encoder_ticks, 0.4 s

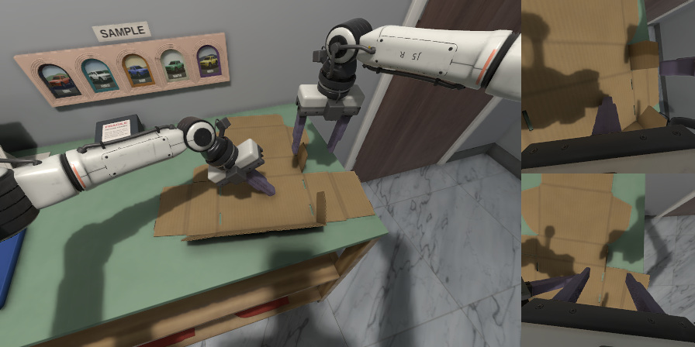R joints 95 25 -104 68 -80 77 -142, 582 -155 865, 4 6 -100, 7 -100 -6, 85. L joints 66 23 -84 78 91 -53 50, 514 -41 776, 4 -59 -81, 5 -81 59, 0. Torso joints 321. Base. Head -2 50. Camera 144 -3 1285, 64 -2 -77, -4 -100 0
3128,2329,869,2817,1135,2926,430,85,2804,2308,1096,2936,3088,1448,2619,0,321,0,0,2048,2024,2618

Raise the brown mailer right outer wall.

3121,2445,827,2876,1144,2903,363,85,2796,2297,1087,2919,3084,1447,2616,0,318,0,0,2048,2024,2618
